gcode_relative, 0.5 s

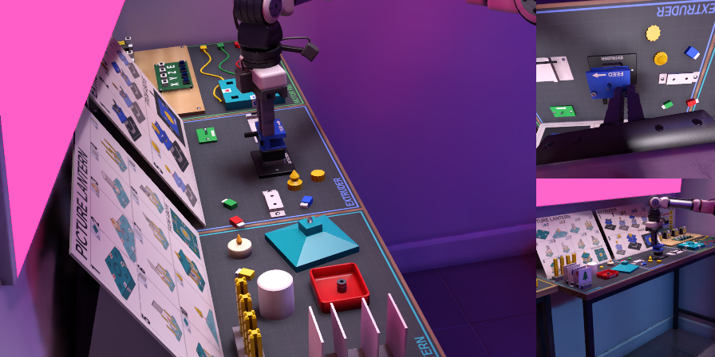R 733 75 88, 0 1 -100, -39 92 0, 7. Camera 614 1486 763, 8 -87 -48, -100 -5 -7

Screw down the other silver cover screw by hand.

G91 G1 X-0.3 Y-0.3 Z-0.1 A0.2 B0.1 C-15.9 S0.0
